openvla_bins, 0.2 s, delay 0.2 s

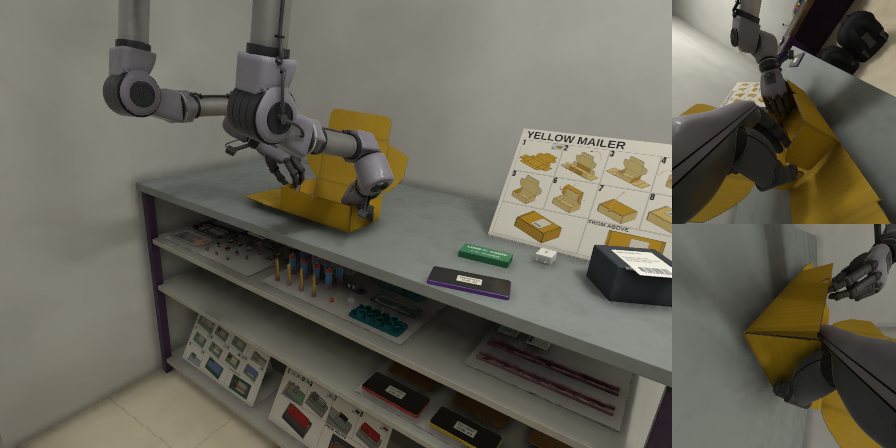R 82 -18 1169, 43 52 73, -77 -21 60, 6, tips 14 37 124, 21 58 124, 5 58 125, -12 57 122, -30 57 109. L -128 -118 1243, 34 80 50, -81 -2 59, 24, tips 15 -27 124, 22 -65 125, 5 -67 125, -11 -40 65, -27 -37 59. Base. Camera 406, 3 -94 -34

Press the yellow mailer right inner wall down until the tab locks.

128 128 128 128 128 128 0 128 128 128 128 128 128 128 128 128 128 128 128 128 128 128 126 135 129 129 126 131 67 128 128 128 128 128 128 128 128 128 128 128 128 128 129 129 128 128 128
